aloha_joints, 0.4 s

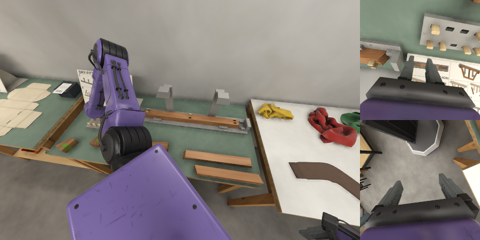R joints 138 65 34 127 86 100 -93, 323 -264 244, -38 5 -93, 88 34 -34, 94. L joints 138 58 -80 103 -90 59 31, 71 710 106, 34 33 -88, -67 75 2, 32. Torso joints 763. Base. Head 52 54. Camera 95 57 750, 36 46 -81, 79 -62 0
[2.400, 1.009, -1.396, 1.799, -1.574, 1.028, 0.535, 0.34, 2.405, 1.139, 0.596, 2.220, 1.509, 1.750, -1.630, 1.00, 0.763, 0.000, 0.000, 0.000, 0.908, 0.942]

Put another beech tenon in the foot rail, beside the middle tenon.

[2.296, 1.187, -1.368, 1.479, -1.828, 0.991, 0.865, 0.34, 2.405, 1.139, 0.595, 2.219, 1.508, 1.750, -1.632, 1.00, 0.763, 0.000, 0.000, 0.000, 0.907, 0.942]
